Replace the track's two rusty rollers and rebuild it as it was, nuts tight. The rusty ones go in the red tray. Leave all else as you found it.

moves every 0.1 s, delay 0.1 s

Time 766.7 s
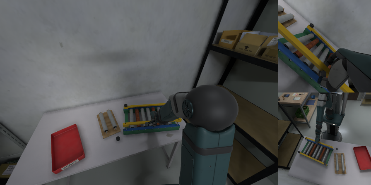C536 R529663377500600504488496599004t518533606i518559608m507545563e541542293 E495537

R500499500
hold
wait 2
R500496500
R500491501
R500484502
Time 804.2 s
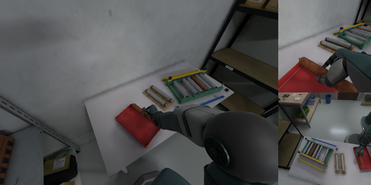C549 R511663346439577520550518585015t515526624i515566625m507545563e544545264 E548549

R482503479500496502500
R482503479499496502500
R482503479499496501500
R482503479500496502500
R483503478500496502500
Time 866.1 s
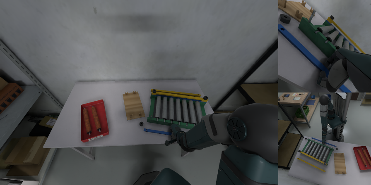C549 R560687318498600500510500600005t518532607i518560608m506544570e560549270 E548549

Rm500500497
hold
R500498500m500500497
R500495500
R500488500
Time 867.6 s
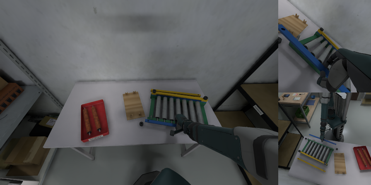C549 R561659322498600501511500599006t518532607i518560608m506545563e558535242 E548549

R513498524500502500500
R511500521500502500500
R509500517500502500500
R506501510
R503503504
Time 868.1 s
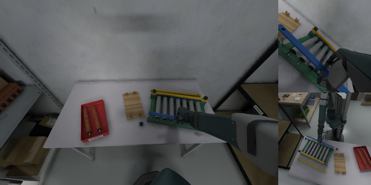C549 R566658333498600500515500599006t518532607i518560608m506545563e560537248 E548549

R502502501
hold
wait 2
R500501500
R500502500500499499500
R500504501500498498500
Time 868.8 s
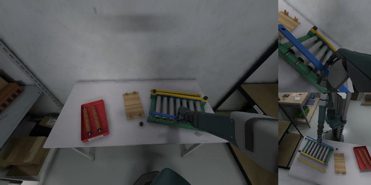C549 R567659333499600500515500599006t518532607i518560608m506545563e560538249 E548549

R500506501501497498500
R500505501
R500504500500499499500
hold
hold
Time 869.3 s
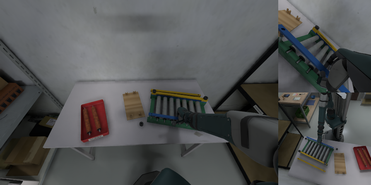C549 R567661334501600501512499599006t518532607i518560608m506545563e560538252 E548549

hold
R500501499
R500503499
R500504500
R500505500
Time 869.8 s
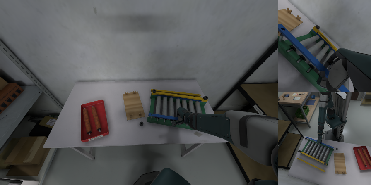C549 R567662334501600501511499599006t518532607i518560608m506545563e560539252 E548549

R500505500
R500504500
R500502500501500500500
hold
hold
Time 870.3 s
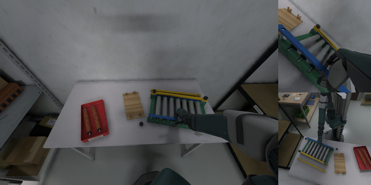C549 R567664334501600502511498599006t518532607i518560608m506545563e561540254 E548549

hold
R500501500499500500500
R500502500t500517490i504482488
R500504500
R500504499
R500503499
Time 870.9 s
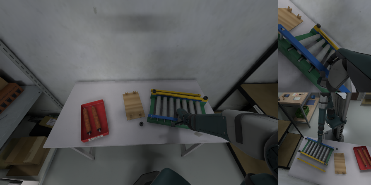C549 R567665334501600501511499599006t518532607i518560608m506545563e561540255 E548549

hold
hold
R500500500
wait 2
R499501500500499500500
R498503501
R499503501
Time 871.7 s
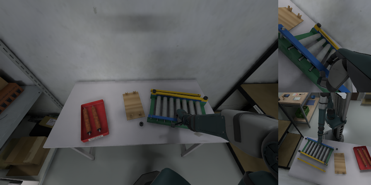C549 R567666334501600501511499599006t518532607i518560608m506545563e561540256 E548549

R499503500
R501503500
R503504499500500500500
R503504499
R501504500500500500500
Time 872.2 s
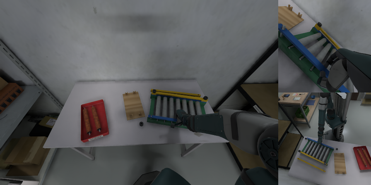C549 R567668334501600501511499599006t518532607i518560608m506545563e561541257 E548549

R500503500
R499503500
R499502500
hold
hold
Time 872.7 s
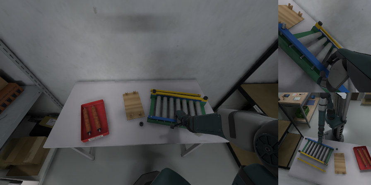C549 R567670334501600501511499599006t518532607i518560608m506545563e561542259 E548549

R501501499
R501503499
R501504499
R501505499
R499505500
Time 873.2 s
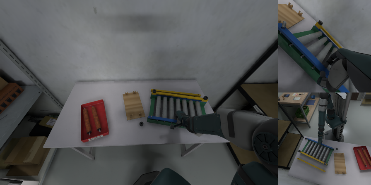C549 R568671334501600501511499599006t518532607i518560608m506545563e562542260 E548549

R497505500500499500500
R497504500
R499504500
R500505500
R501505500
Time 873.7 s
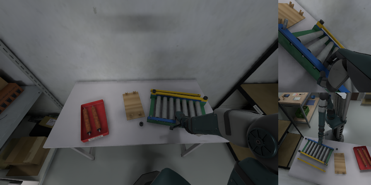C549 R567673334501600501511499599006t518532607i518560608m506545563e561544262 E548549

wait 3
Rt499509496i502490495
Rt500499500i500499500
Rt500498500i500502500
Rt500496500i499504500
Rt499493500i499509499m500499503
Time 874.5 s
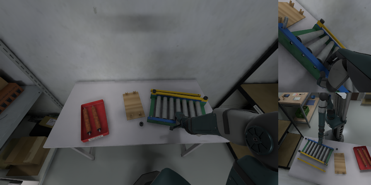C549 R567674334502600501511499599007t518530607i518561609m506545563e562544263 E548549

Ri499507499m500500506
Rt499498499m500500506
Rt500501499i500501500m500500506
Ri500499500m500499505
Rm500499504
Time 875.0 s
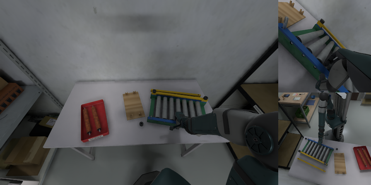C549 R567674334502600501511499599017t517525606i517569608m506544570e562544263 E548549

hold
hold
R500494500
R500486500
R500477499
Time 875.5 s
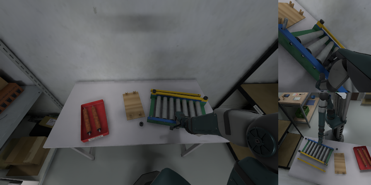C549 R567672334502600501511499599015t517525606i517568608m506543574e562544262 E548549

R501471501
R502473508500501500500
R504480517
R507490532
R510497545500501500500
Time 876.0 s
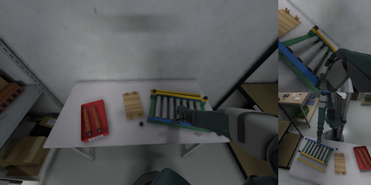C549 R568660339501600501511499599015t517525606i517568608m506543574e561539254 E548549

R512500552
R513500554500501500500
R513500554500501500500
R512500555
R512500555
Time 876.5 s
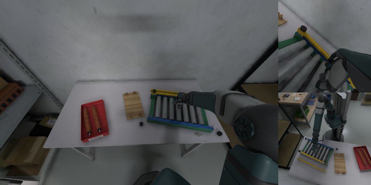C549 R574660366501600500513500599015t517525606i517568608m506543574e563549269 E548549

R513500555
R513500555501501500500
R513502554
R512510551
R511520546
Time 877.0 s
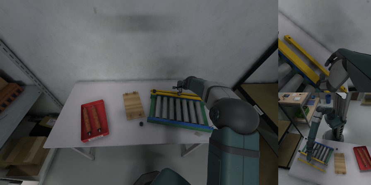C549 R580661395501600499514500599015t517525606i517568608m506543574e567566287 E548549

R508531534
R505537520501500500500
R503532509
R501522503
R500510500
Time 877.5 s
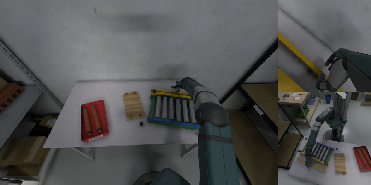C549 R583676408501600499514500599015t517525606i517568608m506543574e569588298 E548549

hold
R500500500
hold
hold
R501503500
R501507500
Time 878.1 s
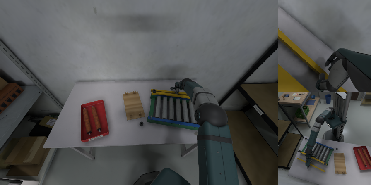C549 R583678408502600500514500599015t517525606i517568608m506543574e569590299 E548549

R500511500
R500513500
R500512499
R501509499
R500505499
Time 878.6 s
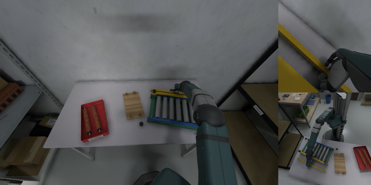C549 R583683408502600500514500599015t517525606i517568608m506543574e569593300 E548549

R500502500
hold
Rt500505500i500495500
hold
Ri501495500
Rt500502500i501495500
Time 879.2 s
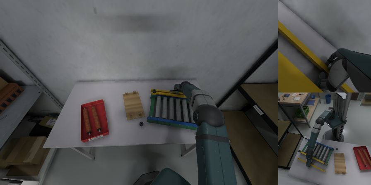C549 R583684408502600500514500599010t517529606i518564608m506543574e569594300 E548549

Rt500502500i500495500
Rt500502500i500499500
Rt500505497i501494496m500500499
Rt502513493i503487492m500500497
Rt502518490i504481488
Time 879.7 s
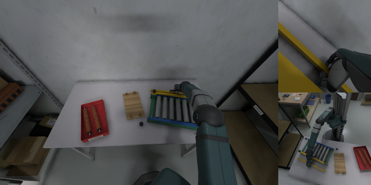C549 R583684408502600500514500599005t517532606i518560607m506543573e569594300 E548549

Ri503483489m500500497
Rt502519491i503481489m500500497
Rm500500497
Rm500500497
Rt503519490m500500497
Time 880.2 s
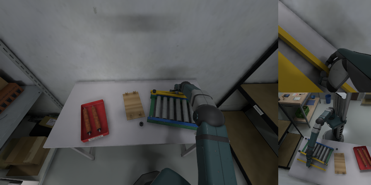C549 R583684408502600500514500599003t517533606i518559608m506543568e569594300 E548549

hold
R500498500m500500497
R500495500
R501489500
R501483500i504481487m500501499
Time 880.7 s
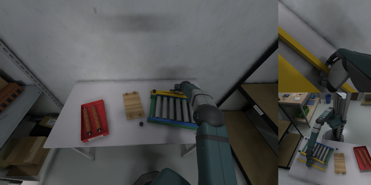C549 R583683408502600500514500599003t517533606i518559608m506543564e569593300 E548549

R500474500
R500467500
R500459499
R500453499
R499451496
